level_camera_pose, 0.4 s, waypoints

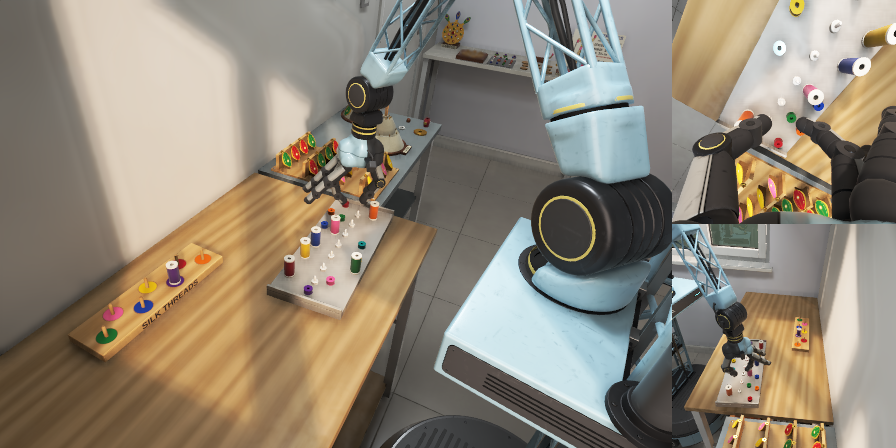R 85 602 971, -4 100 -1, -98 -4 -18, 32, tips 0 -29 176, 30 124 158, 0 27 178, -30 120 161. Camera 713, 4 58 81, 100 -6 0
R521651493496600499402496482032t500500500i500500500m500500500r500500500

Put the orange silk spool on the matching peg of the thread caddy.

R536654502496600499402496483032i500501499r500504496
